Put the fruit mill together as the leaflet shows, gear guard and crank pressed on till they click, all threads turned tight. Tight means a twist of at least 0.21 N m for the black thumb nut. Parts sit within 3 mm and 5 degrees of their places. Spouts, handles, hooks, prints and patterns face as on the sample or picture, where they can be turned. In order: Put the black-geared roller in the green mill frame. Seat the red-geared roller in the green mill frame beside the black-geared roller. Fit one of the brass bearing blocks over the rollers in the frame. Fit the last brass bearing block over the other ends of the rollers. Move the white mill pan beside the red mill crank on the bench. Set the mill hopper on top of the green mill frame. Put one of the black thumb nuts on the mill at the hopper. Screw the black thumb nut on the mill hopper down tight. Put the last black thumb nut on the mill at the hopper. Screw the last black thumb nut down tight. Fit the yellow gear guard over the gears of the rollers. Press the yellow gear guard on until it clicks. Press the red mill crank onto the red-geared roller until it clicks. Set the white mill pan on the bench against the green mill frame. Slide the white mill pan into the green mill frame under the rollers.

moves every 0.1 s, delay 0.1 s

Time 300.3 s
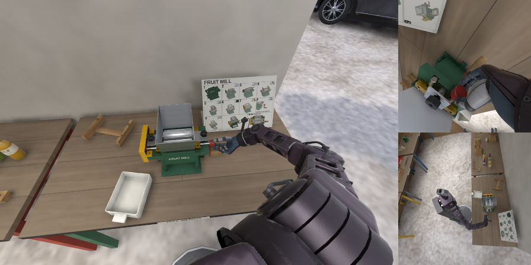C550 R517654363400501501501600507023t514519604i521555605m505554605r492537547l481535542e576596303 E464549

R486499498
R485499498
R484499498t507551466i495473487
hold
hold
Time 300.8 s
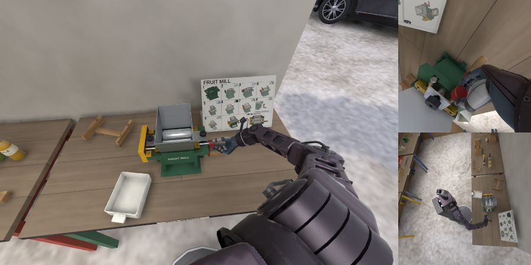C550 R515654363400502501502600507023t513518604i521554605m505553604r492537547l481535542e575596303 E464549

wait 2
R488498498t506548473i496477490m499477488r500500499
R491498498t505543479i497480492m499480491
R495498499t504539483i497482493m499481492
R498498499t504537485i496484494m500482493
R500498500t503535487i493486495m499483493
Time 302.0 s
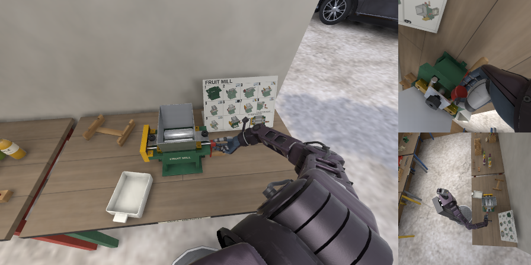C550 R519653363400501500501600507024t513518604i519556606m503553605r492536547l481535542e577596303 E464549

hold
Ri498485495m501485494
Rt501528491
hold
Rm500485493
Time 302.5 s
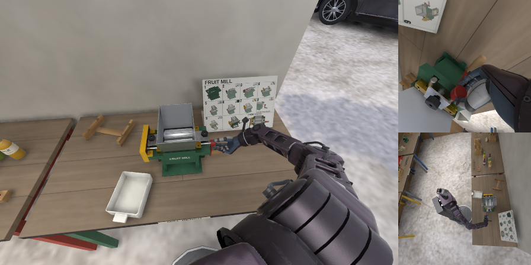C550 R519654363400501500501600507024t513518604i521555606m504553606r492536547l481535542e577596303 E464549

hold
Rt501522494i498489497m500488495
Rt500507499i499496499m501496499
Rt500499500i500501500m501501500
Rt500497500i500503500m500503500
Rt500495500i500505500m500505500
Rt500491499i499512499m500514499r500498504l501499503
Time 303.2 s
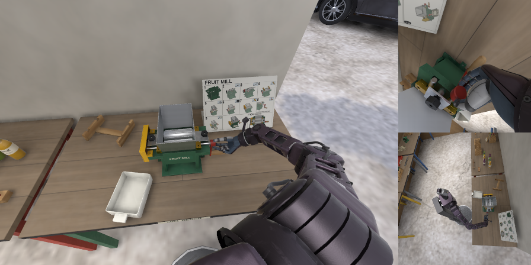C550 R519653364400501500501600507029t513516605i521558606m504556606r492536547l481535542e577596303 E464549

Rt500495500i499509500m501512499r500499503l501497503
Rt500499500i499505500m501507499r500498506l500499504
R500500499l500499502
R505500499r500500502l500500502
R512499499t500501500m500499500r500500502
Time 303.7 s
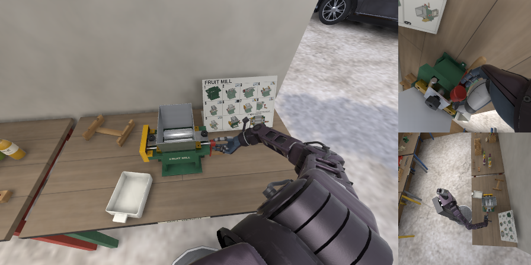C550 R519654364400501500501600507044t512511605i520567606m505568605r492534553l482533546e577596303 E464549

R521499499l500500501
R526499499r500499502l500500501
R524499499r500500502l500500501
R518499499l501500501
R509499499l501500502
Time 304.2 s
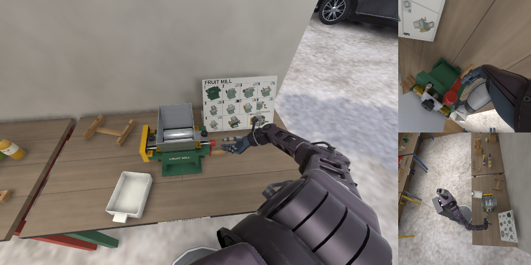C550 R530653364400501500501600507043t512512605i520567606m505567605r492534555l482533548e579595302 E464549

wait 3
R499500499
hold
Rt500498500i499503500m500501500r500499501
Rt500491501i499511501m500507501r500497510l500499504
Rt500483500i498518500m499515501r498510534l500500522
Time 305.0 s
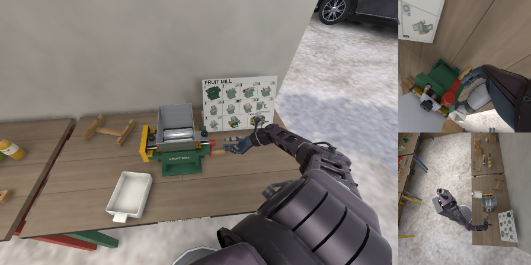C550 R532653363400501500501600507044t512511605i520568606m505567605r492534556l482533550e579595302 E464549

Rt500481498i498517498m499520500r497539545l497520539
Rt500486498i498511497m499516499r497555535l493549533
Rr499547514l494554514
Rr501522500l496536498
Rr501509498l500515495
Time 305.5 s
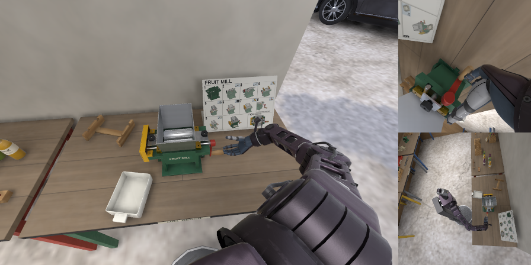C550 R532653363400501500501600507081t512490603i517585605m504589605r489584604l476579589e579595302 E464549

R499498499
R499492499
R499485499
R499481499
R499482499
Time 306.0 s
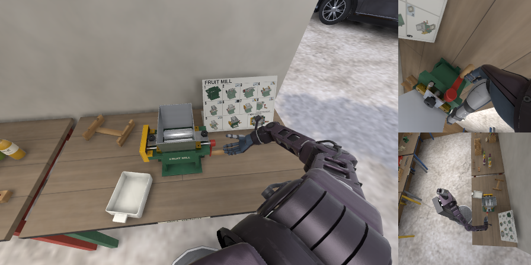C550 R532650364400501500501600507081t512490603i517585605m504589605r490589602l477588586e581593302 E464549

R499488499
hold
hold
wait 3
B500500499
B502505489
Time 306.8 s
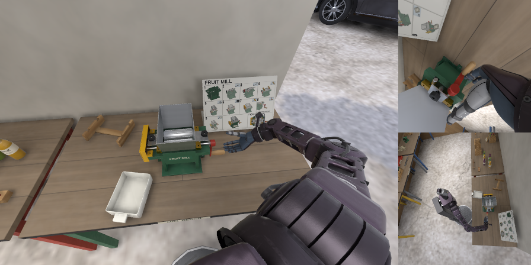C550 R531646363400501500501600507081t512490603i517585605m504589605r490590602l477587586e584589301 E464549

B505512473
B508520455
R497498498 B510525444
B511526439
B510524444
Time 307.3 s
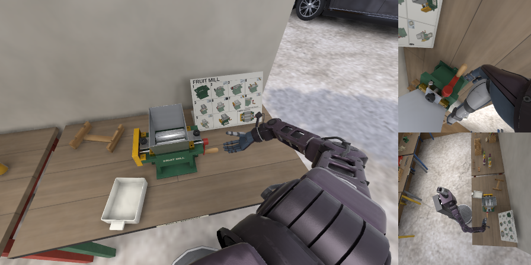C550 R531646363400501500501600507081t512490603i517585605m504589605r490590602l477587586e583589301 E464549

B507519455
B504512472
hold
hold
R500500500
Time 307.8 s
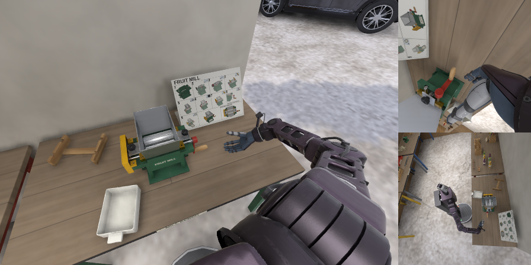C550 R532646364400501500501600507081t512490603i517585605m504589605r490590602l477587586e584589302 E464549

hold
hold
R490502495496503502500t500505501i500499500m499496500r500496500l500498501
R482506491492508504500t500516501i501490500m499488500r500488500l500491504
R470512485486513506500m500488500r500488500l500492504
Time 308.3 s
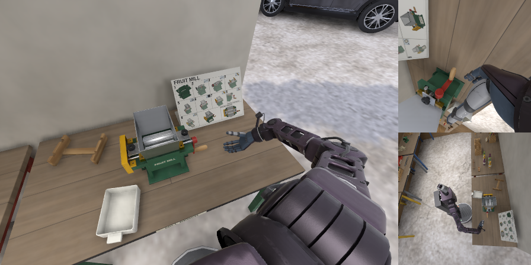C550 R531646363400500501500600506081t512490603i517584606m504589605r490589602l477587586e584590301 E464549

R460514479481517508500t500512500m500488500r500488500
R453514474478520510500t500511500i500493499m500488500r500488500l500490503
R451512472477521511500t500514500i500490500m500488500r500488500l500483502
R450510469476521511500i500489500m500488500r500488500l500487501
R449508468476521511500t500504500i500490500m500495500r500495500l500491500
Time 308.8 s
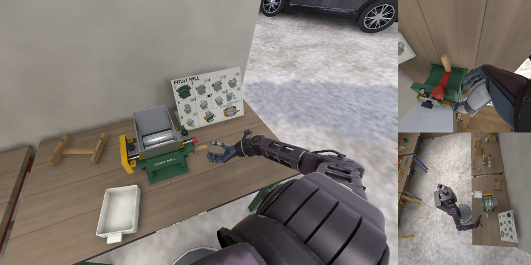C550 R512652354406491532483596476045t512512605i518570606m503569605r490569602l477571592e584596295 E464549

R449506466476521511500t500503500i500495500m500495500r500495500
R450504465477521511500m500499500
R449503463477522511500t501511498i500495499m500496499
R448502462476522511500t501504499i500496499m500498499
R449502462476521511500t501512497i499492498m500495499
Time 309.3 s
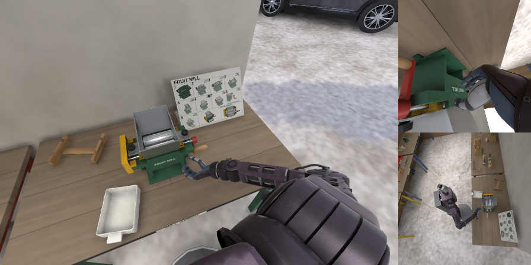C550 R487655338426495567452574453028t513520604i518560605m503561605r490561602l477562592e579604291 E464549

R449502461476521511500t500495501i500502501m500500501
R448503459477521510500i500503501
R448503458477520510500
R450505456477520510500
R452507456477520511500
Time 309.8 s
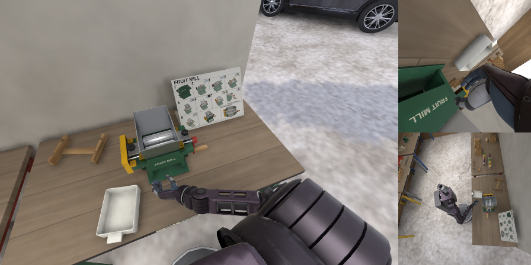C550 R463657319454516587423542452027t513520604i518559606m503560606r490561602l477562592e562620282 E464549

R454511454477521511500e446525435
R458516455477521510500e445515432
R466522458479519509500e451505435
R474527463481517509500e461499449
R484524472486512507500e475497472
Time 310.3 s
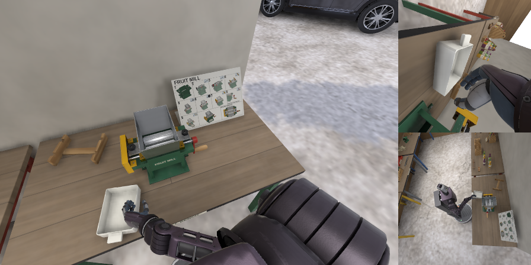C550 R443665297480546587404511473028t513519605i518560606m503560606r490561602l477562592e537631252 E464549

R490517482491508505500e486498489
R495509492495504502500e494500500
Re499501505
Re502501508
hold
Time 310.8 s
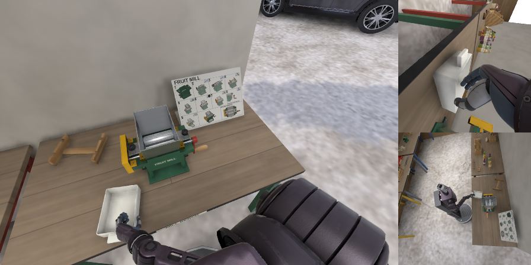C550 R438673289488557581401500485028t513519605i518560606m503560606r490561602l477562592e529630245 E464549

R500500500500500500500e502501505
Re502501503
hold
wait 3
R499501501
hold
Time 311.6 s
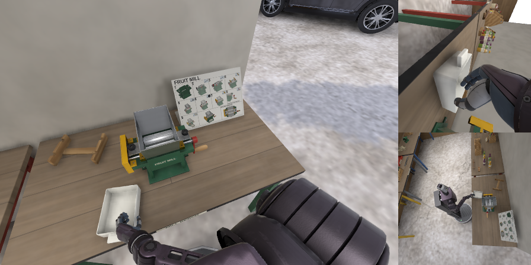C550 R438673289488557581401500485028t513519605i518560606m503560606r490561602l477562592e530630247 E464549

hold
hold
R499505506e499501510
R498509513
R497513519
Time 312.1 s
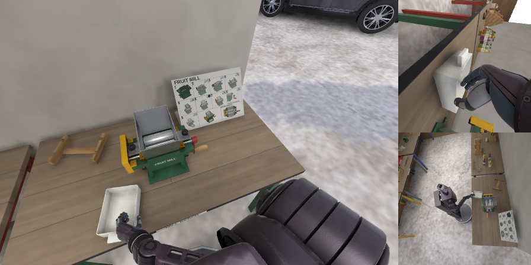C550 R438674290488557581401500485028t513519605i518560606m503560606r490561602l477562592e530630248 E464549

R497514519
R496513517
R497511515
R497509513
R498507510
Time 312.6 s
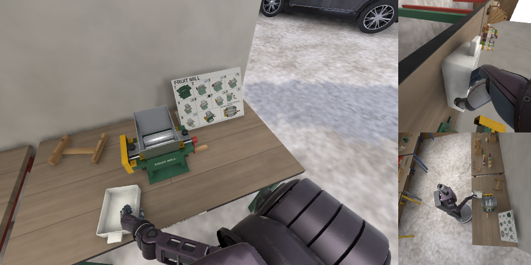C550 R437679298488557581401500485028t513519605i518560606m503560606r490561602l477562592e525631252 E464549

R499505506
hold
hold
Rt500505500i500494500m500494500r500495500l500496500
hold
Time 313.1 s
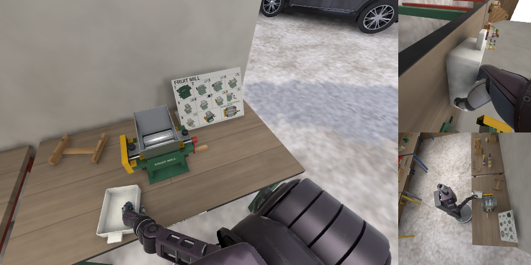C550 R436682301488557581401500485028t513519605i518559606m503560606r490560602l477562592e524631253 E464549

Rt500505500i500494500m500494500r500495500l500496500
Rt500504500i500494500m500494500r500495500l500494500
Rt500504500i500494500m500494500r500495500l500494500
Rt499504500i500494500m500494500r500495500l501493500
Rt499505500i500493500m500494500r500495500l501493500
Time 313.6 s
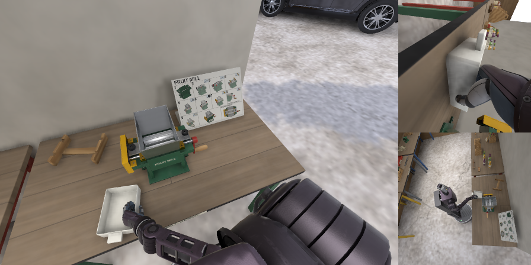C550 R436682301488557581401500485011t513526605i518550606m503550606r490552602l476554592e524631253 E464549

Rt500505500i500493500m500494500r500495500l500494500
Rt500505500m500494499r500495500l500494499
Rt500505500r500495500l500495499
Rt501510496i499493497m500496498r500491500l500493500
Rt504531484i498483492m501492496
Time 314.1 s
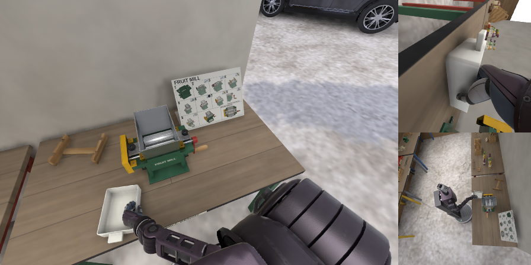C550 R436682301488557581401500485000t512530605i518543606m503543606r490545603l477544591e524631253 E464549

Rt508544466i497474484m501487491
Rt510547460i497472482m501486491r502491495
Ri496471481m501485491r502489494
Ri496470480
hold
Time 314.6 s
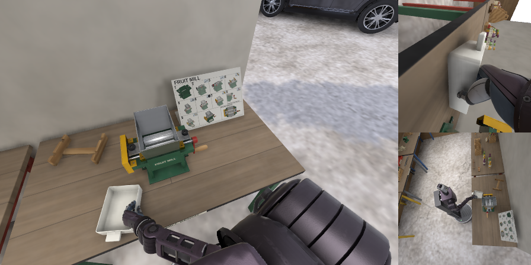C550 R436682301488557581401500485000t514534604i518542606m504542605r488541603l476540592e524631253 E464549

Rt508545462i496469479
hold
hold
R499491501r505490495
R499482501
R499469500
